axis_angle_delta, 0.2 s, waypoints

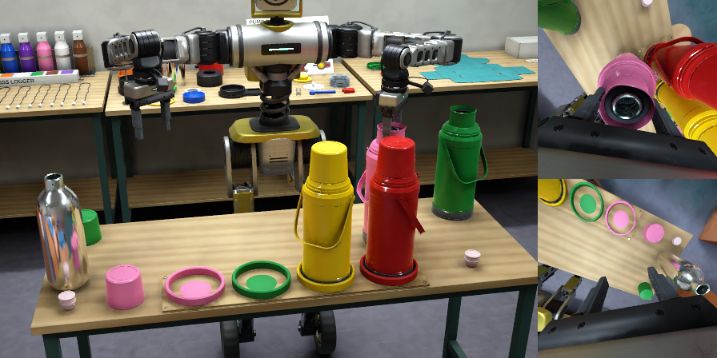R 493 -380 411, 0 0 -100, 59 -81 0, 68. L 427 244 331, 3 -1 -100, 82 -58 3, 75. Base. Camera 2063 -329 973, -90 13 -41, 15 99 -1

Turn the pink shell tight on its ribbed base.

right position: 0.0 0.0 -0.1; rotation: 0.63 0.36 0.69 0.1
left position: -0.5 -1.0 1.8; rotation: -0.73 0.07 -0.68 0.2; gripper: 6.5
base: 0.0 0.0 0.0
